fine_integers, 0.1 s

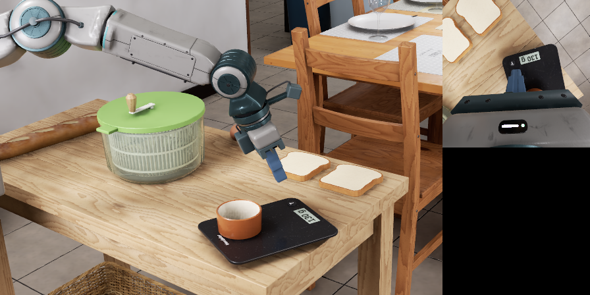R 649 508 94, 20 29 -94, 81 -58 -1, 0. Camera 1407 -513 689, -61 69 -39, 76 64 -6
64941,50845,9440,-26127,-13384,-4725,0

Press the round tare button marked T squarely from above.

65316,53558,7078,-26235,-13264,-4748,0
